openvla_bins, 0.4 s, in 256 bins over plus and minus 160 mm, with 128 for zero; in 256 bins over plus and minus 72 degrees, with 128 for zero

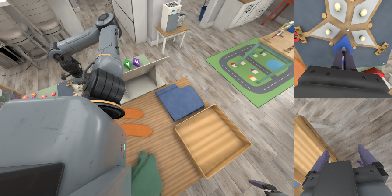R 478 422 413, 14 43 89, 5 90 -44, 94. L -442 -96 747, 0 46 89, -15 -88 45, 12. Base. Head 86 63. Camera 706, 0 -45 -89

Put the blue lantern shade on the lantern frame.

128 128 128 128 128 128 255 128 132 136 128 128 127 0 128 128 128 128 128
